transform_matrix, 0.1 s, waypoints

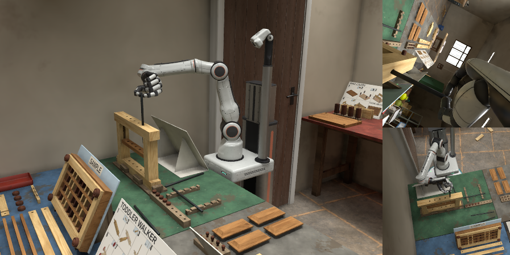R 626 -13 1240, 84 49 -21, -50 86 1, 0, tips 24 52 155, 26 78 157, 9 64 89, -15 61 79, -31 59 72. Base. Camera 1351 1583 1595, -52 -81 -29, -84 54 0
matrix: -0.189 -0.502 0.844 0.626 -0.101 0.865 0.492 -0.013 -0.977 0.008 -0.214 1.240; gripper: 0.000; thumb: 0.024 0.052 0.155; index: 0.026 0.078 0.157; middle: 0.009 0.064 0.089; ring: -0.015 0.061 0.079; little: -0.031 0.059 0.072
base: 0.000 0.000 0.000

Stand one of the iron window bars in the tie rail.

matrix: -0.151 -0.508 0.848 0.626 -0.087 0.862 0.500 -0.013 -0.985 0.002 -0.174 1.190; thumb: 0.024 0.056 0.152; index: 0.026 0.074 0.156; middle: 0.009 0.064 0.090; little: -0.030 0.059 0.073
